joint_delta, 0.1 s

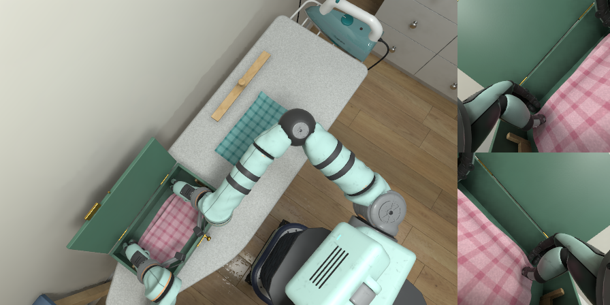R joints 125 37 -98 102 -152 87 -101, 600 22 905, 26 -1 -97, 97 0 26, 14, tips 13 26 104, 17 52 105, 3 53 105. L joints 77 76 -51 121 69 -84 93, 602 226 904, 26 0 -97, -97 1 -26, 15, tips 13 -26 104, 18 -53 105, 4 -53 105. Torso joints 126. Base. Camera 391 49 1921, 15 -20 -97, -83 -56 -1

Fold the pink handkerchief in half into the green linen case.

R500502500502500500500486t502516495i500492497m500495498 L502499500502503495503499t500500500i500500500m500500500 B500500500
